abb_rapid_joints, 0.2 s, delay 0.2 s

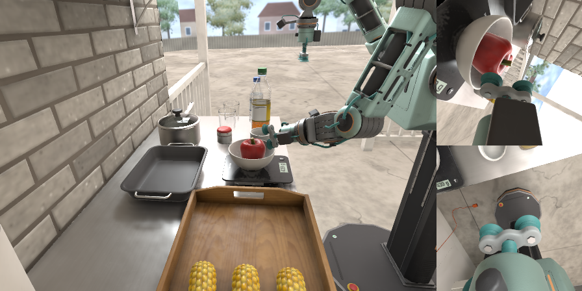R joints 145 4 66 91 70 -55 -5, 457 -18 319, 0 0 -100, 0 -100 0, 40. L joints 135 26 -12 120 -52 22 21, 587 259 140, 78 -50 -38, 32 -20 93, 40. Torso joints 691. Camera 630 982 467, 13 -89 -44, -99 -13 -4
T_ROB_R: MoveAbsJ [145.5,4.0,65.7,91.0,70.0,-55.0,-5.2], vmax, fine, tool0;
T_ROB_R: g_MoveTo 40.0;
T_ROB_L: MoveAbsJ [134.7,26.1,-12.2,119.8,-52.3,22.0,21.4], vmax, fine, tool0;
T_ROB_L: g_MoveTo 40.0;
Set_torso [690.7];

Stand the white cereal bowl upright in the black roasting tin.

T_ROB_R: MoveAbsJ [145.6,3.9,65.7,91.0,70.1,-55.0,-5.3], vmax, fine, tool0;
T_ROB_L: MoveAbsJ [123.5,41.0,-6.2,120.2,-69.7,20.1,-2.2], vmax, fine, tool0;
